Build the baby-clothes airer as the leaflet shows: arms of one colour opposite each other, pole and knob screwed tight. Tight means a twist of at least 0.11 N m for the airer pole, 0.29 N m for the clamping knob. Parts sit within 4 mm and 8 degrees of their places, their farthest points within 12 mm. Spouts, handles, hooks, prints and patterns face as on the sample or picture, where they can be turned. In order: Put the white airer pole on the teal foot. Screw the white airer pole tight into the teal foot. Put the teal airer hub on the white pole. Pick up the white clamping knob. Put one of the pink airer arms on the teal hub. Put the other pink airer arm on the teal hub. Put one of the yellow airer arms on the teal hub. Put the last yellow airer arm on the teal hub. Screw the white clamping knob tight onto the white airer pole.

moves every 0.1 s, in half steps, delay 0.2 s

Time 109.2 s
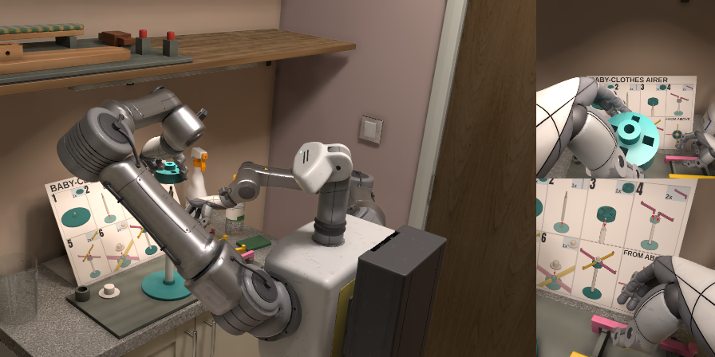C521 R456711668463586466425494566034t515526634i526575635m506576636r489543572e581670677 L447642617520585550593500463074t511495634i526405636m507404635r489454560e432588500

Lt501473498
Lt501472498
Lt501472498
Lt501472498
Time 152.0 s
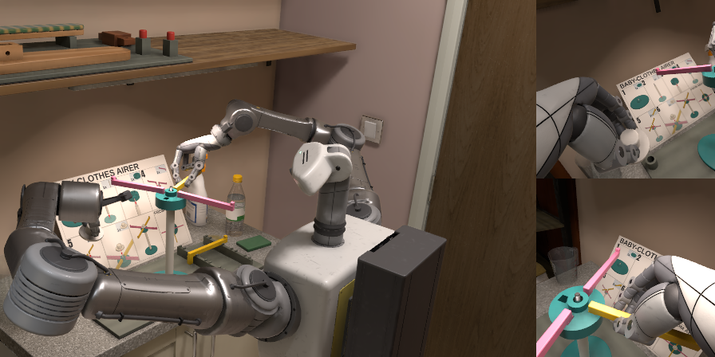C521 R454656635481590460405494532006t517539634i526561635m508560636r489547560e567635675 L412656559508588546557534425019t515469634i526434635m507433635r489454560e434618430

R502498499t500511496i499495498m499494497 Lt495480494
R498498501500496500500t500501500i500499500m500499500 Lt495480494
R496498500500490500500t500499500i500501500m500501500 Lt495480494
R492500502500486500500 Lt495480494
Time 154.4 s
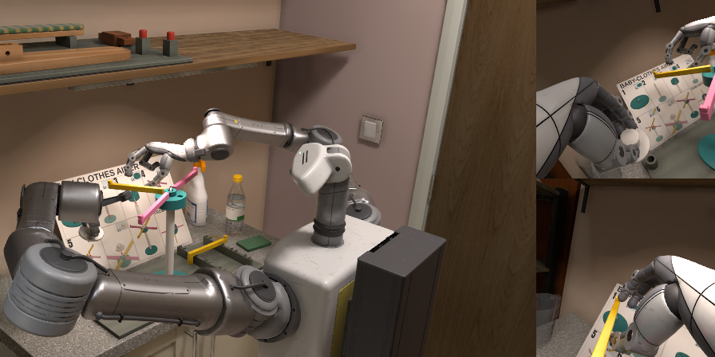C521 R424654626444579476419452534044t514520634i526580635m507580635r489544571e548636673 L412656559508588546557534425019t515469634i527434636m507433635r489454560e434618430

R505498455502516499500 Lt495481494
R508498465503516501500 Lt495481494
R508490476501514502500 Lt495481494
R506474488 Lt495481494
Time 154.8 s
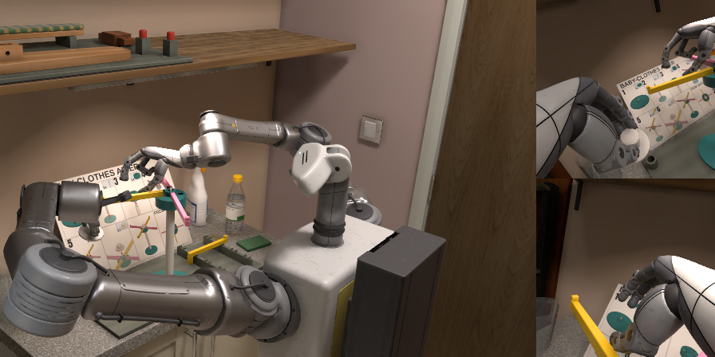C521 R424654617441579483423452543043t514521634i526580635m507580635r489544571e541634671 L412656559508588546557534425019t515469633i527434636m507433635r489454560e434618430

R515460508498504496500 Lt495481494
R534458534497502493500 Lt495481494
R556462555493502490500 Lt495481494
R571472572492502488500 Lt495481494
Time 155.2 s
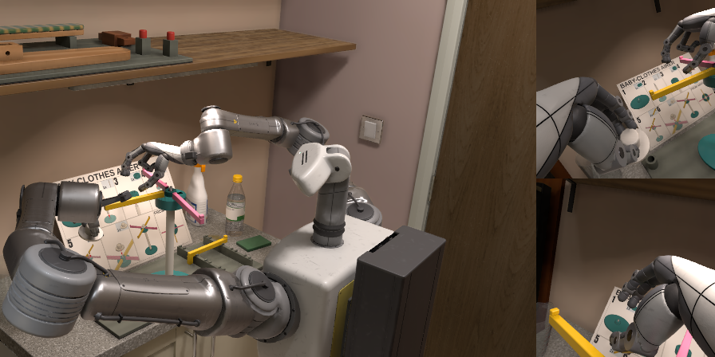C521 R427648618442580485424454547043t514521634i526580635m507580635r489544571e543630670 L412656558508588546557534425019t515469633i527434636m507433635r489454560e434618430

R576488579489502487500 Lt495481494
R577508581487500486500 Lt495481494
R570534575485498487500 Lt495481494
R559560567486496489500 Lt495481494i497511496
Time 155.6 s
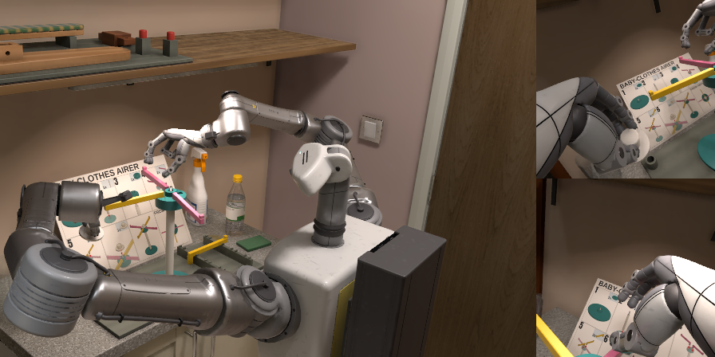C521 R441645633449583480422464550043t514521634i526580635m507580635r489544571e562630674 L412656559508588546557534425019t515469633i527434636m507433635r489454560e434618430

R549582554487496491500e571536508 Lt495481494
R541594543489500492500 Lt495481494
R539598534490506489500 Lt495481494
R536600529492510488500 Lt495481494
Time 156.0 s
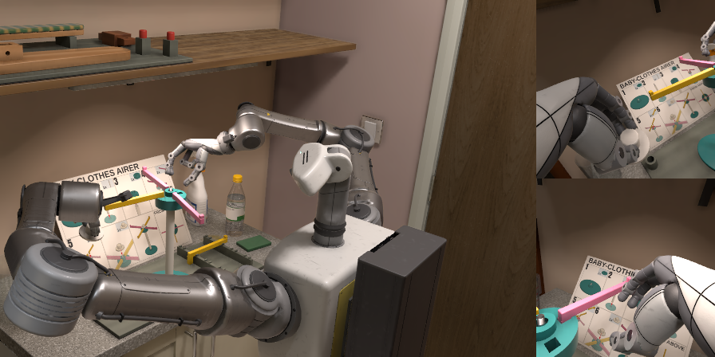C521 R451658644454584472419473552043t514521634i526580635m507580635r489544571e574636675 L412656559508588546557534425019t515469633i526434635m507433635r489454560e434618430

R534602528492510488500 Lt495481494
R534602528492510488500 Lt495481494
R534602528492510488500 Lt495481494
R535600527493512490500 Lt495481494
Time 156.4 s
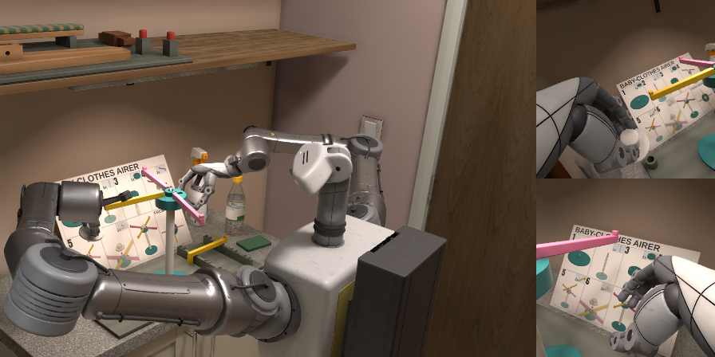C521 R458679650459586469420482558043t514521634i526580635m507580635r489544571e582641676 L412656559508588546557534425019t515469633i525434635m507433635r489454560e434618430

R533598526493510490500 Lt495481494
R528590522494508492500e507522501 Lt495481494
R520578515495506494500 Lt495481494
R511556508498504496500 Lt495481494
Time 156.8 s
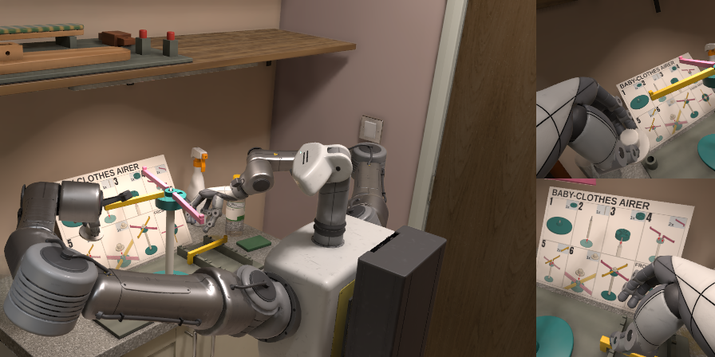C521 R465702656463587467424492565043t514521634i526580635m507580635r489544571e588648676 L412656559508588546557534425019t515469633i525434635m507433635r489454560e434618430

R505534502 Lt495481494
R502514499 Lt495481494
Lt495481494
Lt495481494
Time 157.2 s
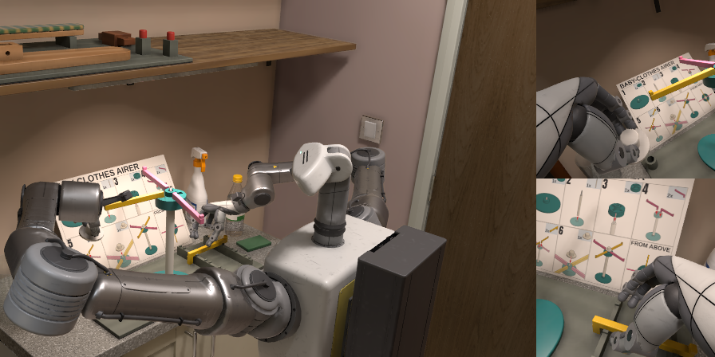C521 R467711658464587466425494566043t514521634i526580635m507580635r489544571e588651676 L412656559508588546557534425019t515469633i525434635m507433635r489454560e434618430

Lt495481494
R502502499t500503500i499496500m500497500 Lt495481494
R502510499t501506500i499493500m500494500 Lt495481494
R501520497t502509500i500495500m500491500 Lt495481494
R501530497t501504500i500495500m500495500 Lt495481494
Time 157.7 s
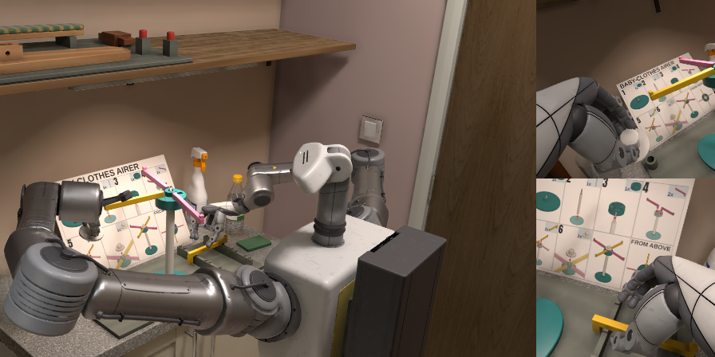C521 R466712658464587467425494566038t514523634i525577636m507578635r489544571e587652676 L412656559508588546557534425019t515469633i525434635m507433635r489454560e434618430

R500532500t501503500i500495500m500495500 Lt495481494
R500526500t500503500 Lt494481494
R501514497 Lt494481494
R502506499i500498500 Lt494481494
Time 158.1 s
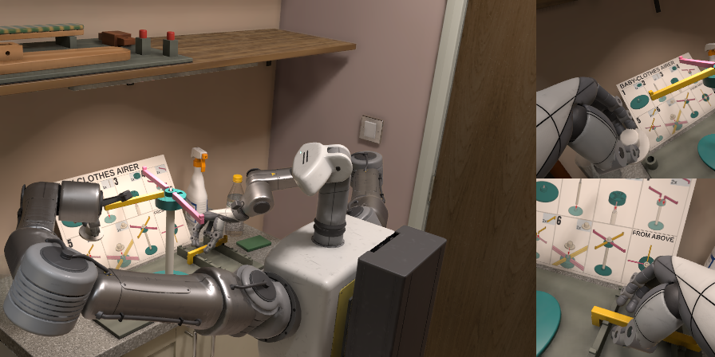C521 R466717658464587467425494566027t515528634i525571636m507571635r489544571e586654677 L412656559508588546557534425019t515469633i525434635m507433635r489454560e434618430

R502500499t501508498i500495499m500495499r500500498 Lt494481494
Rt500501500i501500500m501500500r500500501 Lt494481494
Ri500501500m500501500r500500501 Lt494481494
Rt500499501i500498500m500499500 Lt494481494
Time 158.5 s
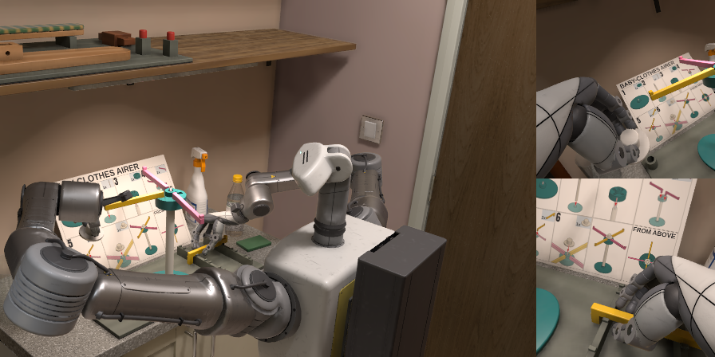C521 R466719658464587467425494566016t516534633i526567635m507567635r489544570e586655677 L412656559508588546557534425019t515469633i525434635m507433635r489454560e434618430

Rt500503500i500495500m500496500 Lt494481494
Rt501504500 Lt494481494
Rt501504500i500495500m500496500 Lt494481494
Rt500503500i500495500m500496500 Lt494481494
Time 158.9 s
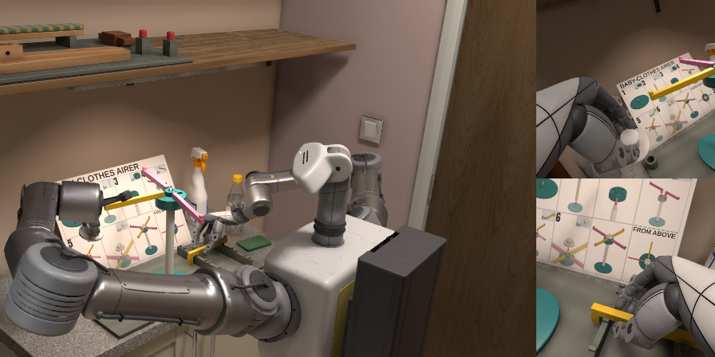C521 R466719658464587467425494566015t516534634i526565635m507566635r489544572e586655677 L412656559508588546557534425019t515469633i525434635m507433635r489454560e434618430

Rt500503500i500495500m500496500 Lt494481495
Rt500499500i499500500m500496500 Lt494481495
Rm500495500 Lt494481494
Rt501507498i499495498m500498499r500500499 Lt494481494
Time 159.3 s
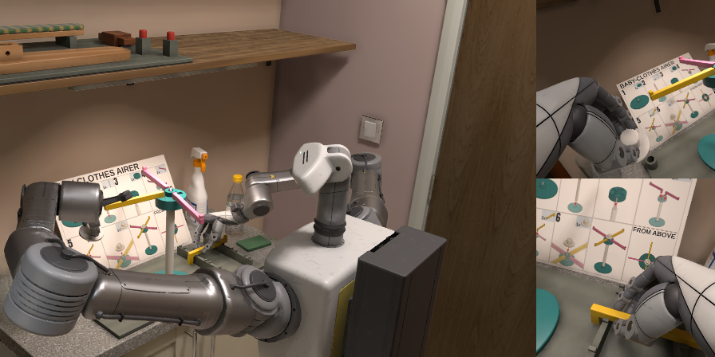C521 R466719658464587467425494566009t516536634i526561636m507562635r489544572e586655677 L412656559508588546557534425020t515469634i525434635m507433635r489454560e434618430

Rt501516496i499490497m499494497r500500497 Lt494481494
Rt502522493i498487496m499491495 Lt494481494
Rt502521493m499491495r500500497 Lt494481494
R502492499t502521492i497487495m499490495r500500497 Lt494481494
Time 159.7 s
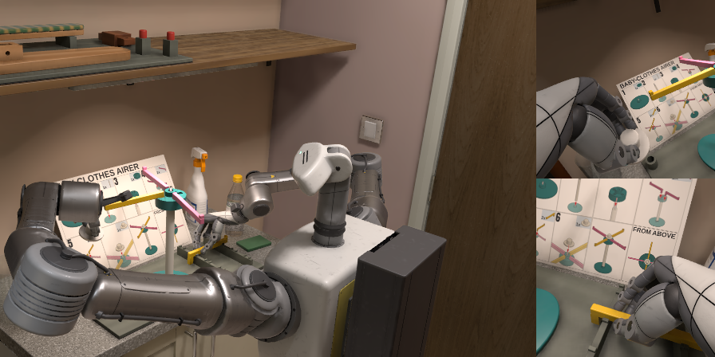C521 R466719658464587467425494566006t516538634i526561636m507561635r489544569e586655677 L412656559508588546557534425020t515469634i525434635m507433635r489454560e434618430

R502476499t502520492r500500497 Lt494481494
R503454496t502521492r500500497 Lt494481494
R505432493t502520492r500501497 Lt494481494
R509416487500502500500t502521492r500501497 Lt494481494
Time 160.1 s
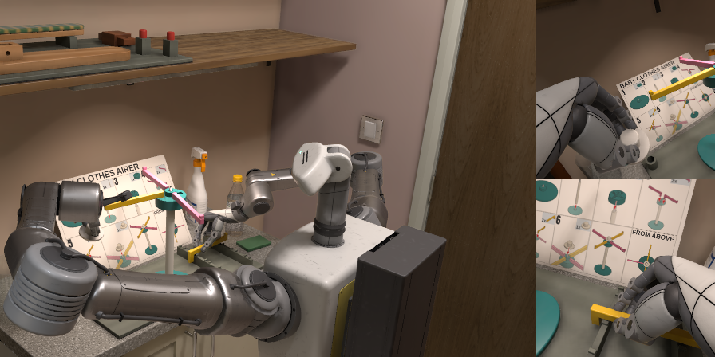C521 R466716658464587467425494566006t517538634i526560636m506560635r489544566e586654677 L412656559508588546557534425020t515469634i525434635m507433635r489454560e434618430

R516404479502504499500t502521492r500501497 Lt494481494
R523398473502506499500t502521493m500491496r500501497 Lt494481494
R524396471502506499500t501521493e516450488 Lt494481494
R523396469501506497500t501521492r500501498 Lt494481494
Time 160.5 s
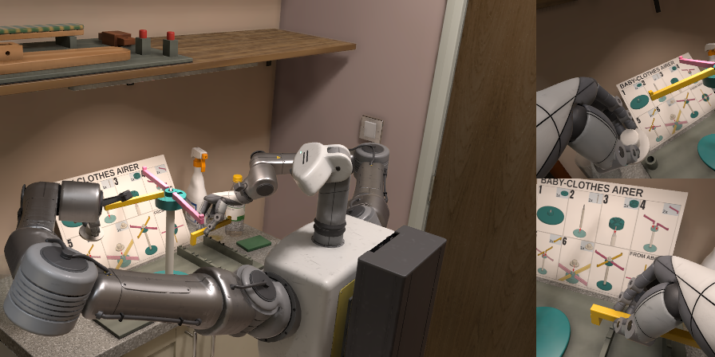C521 R468699655463587468427494568006t517538634i526560636m506560635r489545562e589647675 L412656559508588546557534425020t515469634i525434635m507433635r489454560e434618430

R523396469501506497500t501521492r500501499 Lt494481494
R521396470501508497500t501521492 Lt494481494
R517398465501508497500t501521492r500501500 Lt494481494i499510497
R507400459501510497500t501521492 Lt494481494
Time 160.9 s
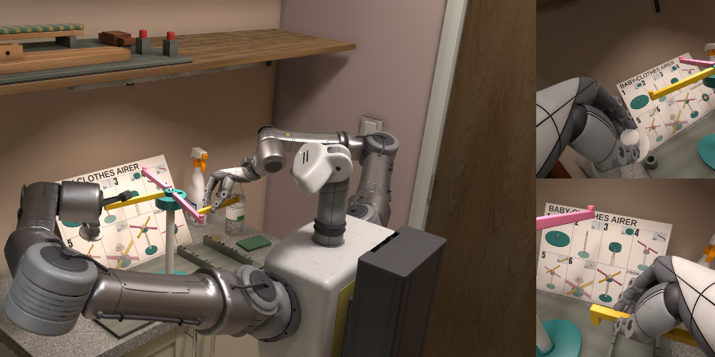C521 R473678649463588471430494571006t517538634i526560636m507560635r489546560e593637673 L412656559508588546557534425020t515469634i525434635m507433635r489454560e434618430

R493404452501512497500t501521492 Lt494481494
R476408445501514497500t501521492e419458503 Lt494481494
R460418440503514496500t501521492e398452500 Lt494481494
R454428438504512498500t501521492 Lt494481494
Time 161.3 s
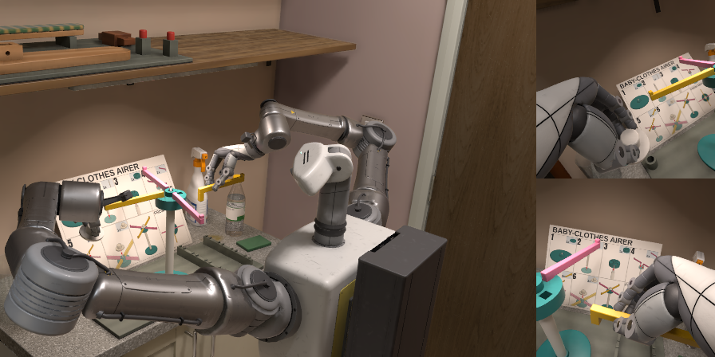C521 R473658641462589475436494577006t517538634i526560636m507560635r489547560e588631672 L412656559508588546557534425019t515469634i526434636m507433635r489454560e434618431

R456442441502510499500t501521492m499491496 Lt494481494
R466464452502508499500t501521492 Lt494481494
R481498474t501521492 Lt494481494
R493516490500502500500t501521492 Lt494481494
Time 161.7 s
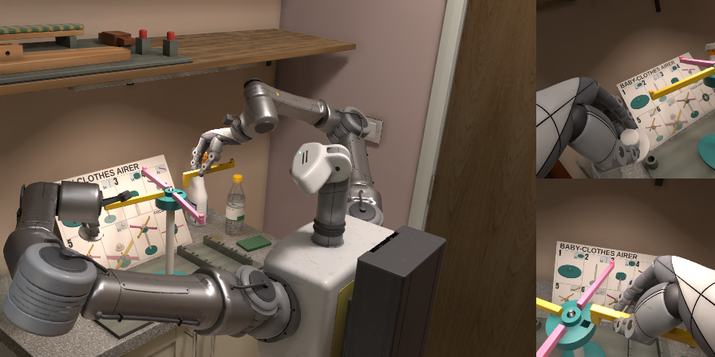C521 R463644628462590480443494582006t517538634i526560636m507560635r489547560e565620670 L412656559508588546557534425019t515469634i526434636m507433635r489454560e434618431

R502514499t501521492 Lt494481494
Rt501521492 Lt494481494
Rt501521492 Lt494481494
Rt501521492 Lt494481494
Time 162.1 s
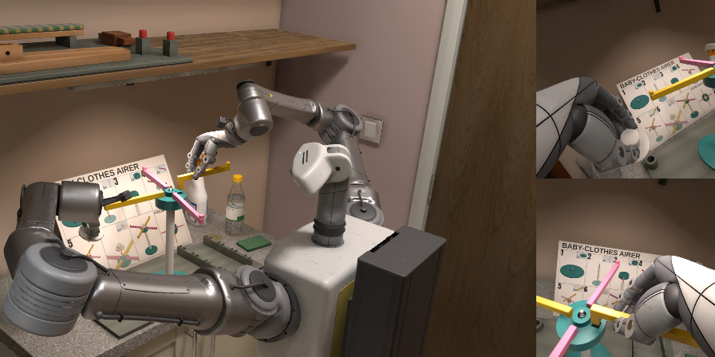C521 R462647627462590480444494583006t517538634i526560636m507560635r489547560e562620670 L412656559508588546557534425019t515469634i526434636m507433635r489454560e434618430

R503500501t501521492 Lt494481494
R503504501499502503500t501521492i497487495 Lt494481494
R504508503t501521492 Lt494481494
R504510500498502501500t501521492m499492496 Lt494481494
R504510500t501521492 Lt494481494
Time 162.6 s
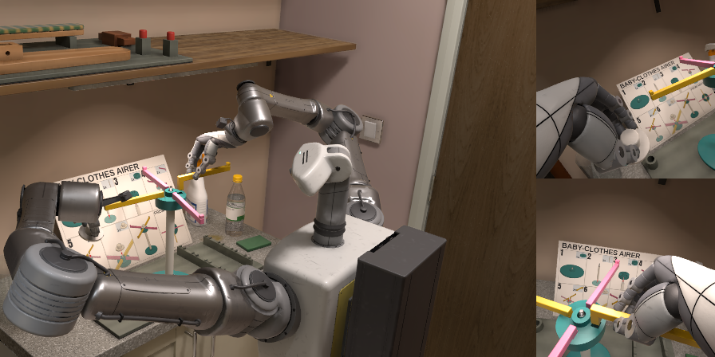C521 R462647627461590480444494583006t517538634i526560636m507560635r489547560e562620670 L412656559508588546557534425019t515469634i526434636m507433635r489454560e434618430

R502512499t501521492 Lt494481494i498511496
R502512499t501521492 Lt494481494
R502512499t501521492 Lt494481494
R502510499t501521492 Lt494481494
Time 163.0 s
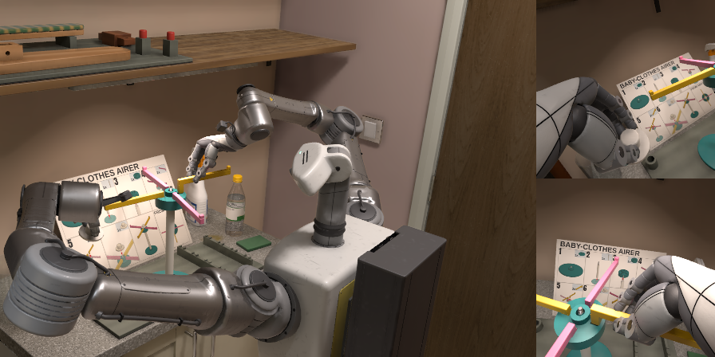C521 R462649627460590480445495583006t517538634i525560636m506560635r489547560e563621671 L412656559508588546557534425019t515469634i526434635m507433635r489454560e434618430

Rt501521492 Lt494481494
Rt500521492 Lt494481494
Rt500521492 Lt494481494
Rt500521492 Lt494481494
